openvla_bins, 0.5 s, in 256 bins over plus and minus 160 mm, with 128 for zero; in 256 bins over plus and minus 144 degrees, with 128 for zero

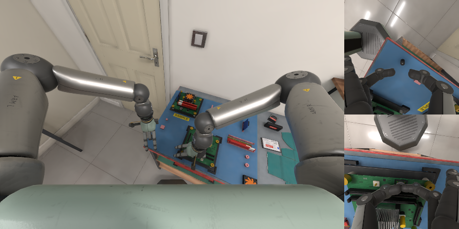R 114 232 641, -2 58 81, -97 -20 11, 0, tips 0 -9 126, 23 96 135, 0 6 128, -23 98 133. L -125 112 687, 0 61 79, -12 -78 61, 25, tips 0 23 129, 23 -103 129, 0 -20 130, -23 -103 129. Base. Head 0 54. Camera 690, 0 -58 -81

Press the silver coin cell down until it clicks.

128 118 115 128 128 128 33 128 123 128 128 133 124 128 133 128 128 131 125 128 128 128 128 128 128 52 128 128 128 128 128 128 128 128 128 128 128 128 128 128 128 128 128
